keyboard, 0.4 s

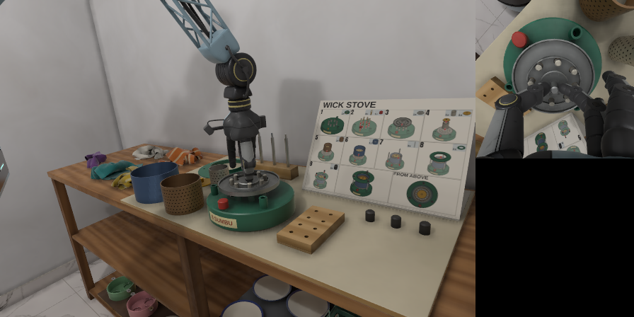R -7 286 823, 0 100 4, -13 -4 99, 14, tips 0 -20 175, 30 96 176, 0 17 178, -30 95 176. Camera 419, -3 28 96, 99 12 0

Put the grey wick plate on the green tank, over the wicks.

> z16 thumb 0 -8 1 index 0 18 -11 middle 0 8 0 ring 0 21 -13
